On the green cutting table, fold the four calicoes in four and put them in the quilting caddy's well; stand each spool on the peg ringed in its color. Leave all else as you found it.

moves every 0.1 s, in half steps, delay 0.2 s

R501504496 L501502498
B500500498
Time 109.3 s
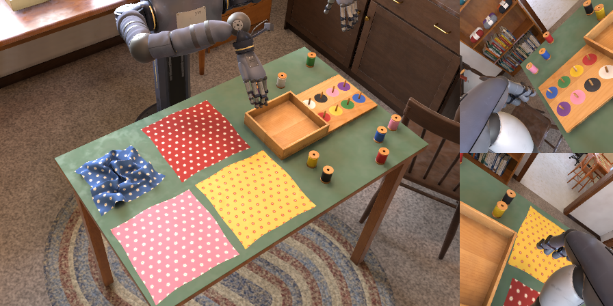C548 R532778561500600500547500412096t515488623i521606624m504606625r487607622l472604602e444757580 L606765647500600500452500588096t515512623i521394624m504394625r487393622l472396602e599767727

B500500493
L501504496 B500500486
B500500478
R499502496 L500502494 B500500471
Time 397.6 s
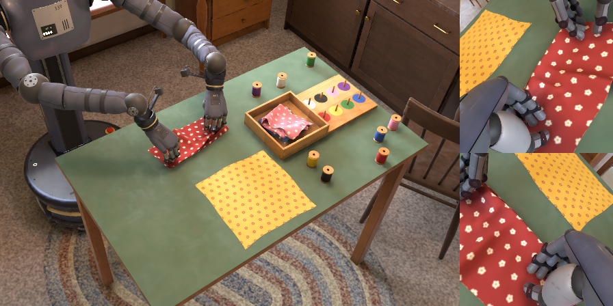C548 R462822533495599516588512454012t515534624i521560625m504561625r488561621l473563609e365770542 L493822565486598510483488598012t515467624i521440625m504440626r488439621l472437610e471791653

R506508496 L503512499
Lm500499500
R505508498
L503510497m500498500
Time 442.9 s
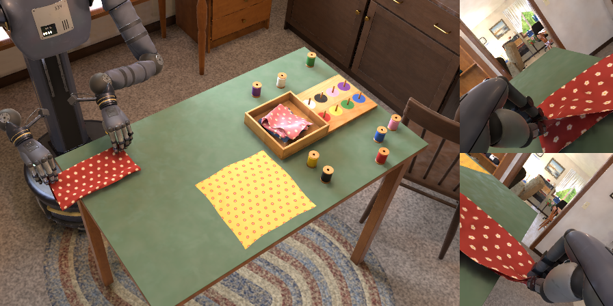C548 R377819500533588467562453437000t512542624i517551626m504551625r487547622l472549609e267782536 L421817530518589457458546578000t515456624i522448626m504452626r487453622l472451609e440816635

R500508500 L497512503
hold
hold
hold
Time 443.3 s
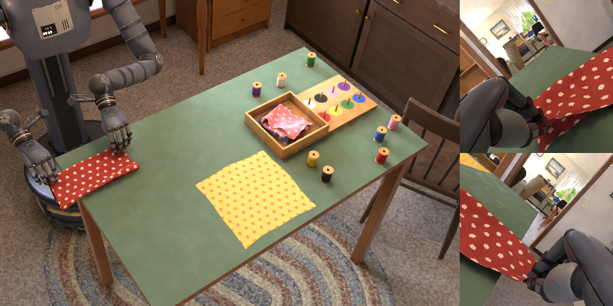C548 R376820500533588467562453437000t512542624i517551626m504551625r487547622l472549609e266782537 L420819532519588457458546578000t515456624i522448626m504452626r487453622l472451609e439817637

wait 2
L501506498
L501510498t503479491m501507496l500499500
Lt502487494i499509496m501502497r500497500l500496501
Lt501501498i499498499m500493499r500493500l501493500
Lt500511500i499492500m500488500r500488501l500487501
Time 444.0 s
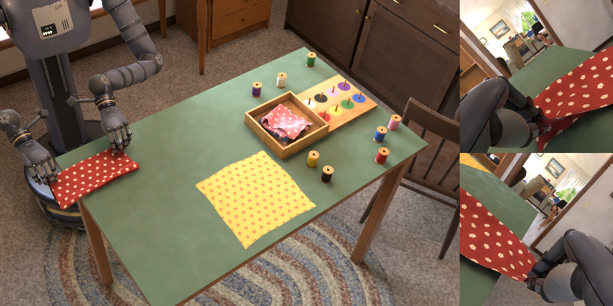C548 R376821500533588467562453437000t512542624i517551626m504551625r487547622l472549609e266782537 L420820532519589457458546578000t515456624i522448626m503452626r487453622l472451609e439818637

Lt500513501i499487501m500488500r501491500l500490500
Lt500512501i500491499m500491500r500492500l500494500
Lt500505500i500497499m500496500r500495500l500496500
Lm500499500l500497500
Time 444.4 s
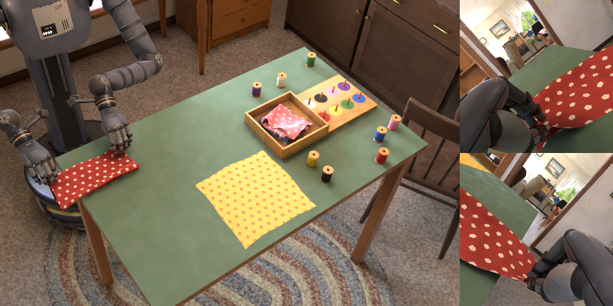C548 R376821500533588467562453437000t512542624i517551626m504551625r487547622l472549609e266782537 L420821532519589457458546578009t515464624i521440626m504441625r487442622l472439610e439818637

Li500501500
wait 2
L500502500
L497500503503500503500
L496498507506500506500
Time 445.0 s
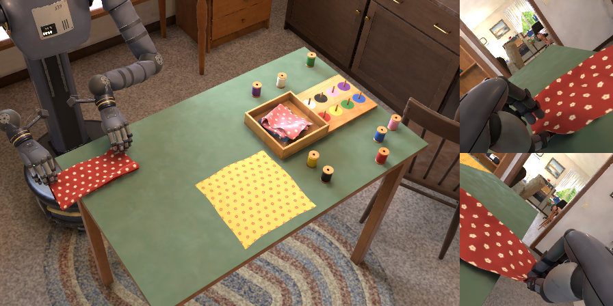C548 R376821500533588467562453437000t512542624i517551626m504551625r487547622l472549609e266782537 L420821532519589457458546578017t515469624i521437625m504437625r487437622l472435609e439818637

L492496510510500508500
L492494512514500509500
L490490511516500510500
L492484510517500512500
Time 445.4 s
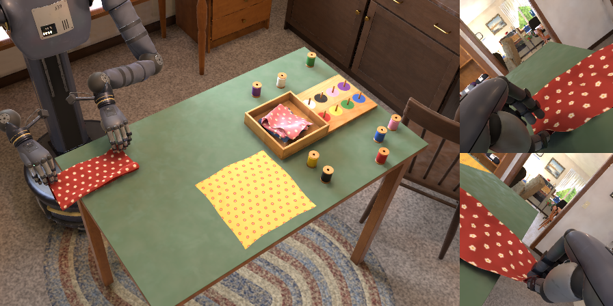C548 R376821500533588467562453437000t512542624i517551626m504551625r487547622l472549609e266782537 L419820534515591461457542580017t515469624i521437625m504437625r487437622l472435609e439818637

L496480507519500513500t500497500i500502500m500502500r500502500l500502500
L499482502518504510500t500496499l500503500
L501488496514508507500t500498500l500501500
L506490487513510506500t501495499i500503499m500502499e519476481
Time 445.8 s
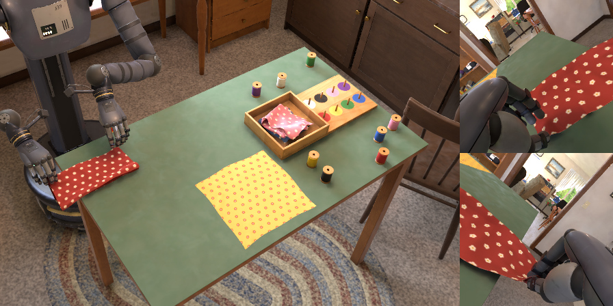C548 R376821500533588467562453437000t512542624i517551626m504551625r487547622l472549609e266782537 L416816537507596472454528584016t515469624i521438625m504438625r487438622l472436609e438816632

L510490482513512506500t500500501i500501500m500501500e526470479
L516492478511512506500t500496499i500502499m500502499e526468479
L515498475511510506500t500503501i500498501m500499501e521472482
L515502475511510506500t500502501i500499501e514476484
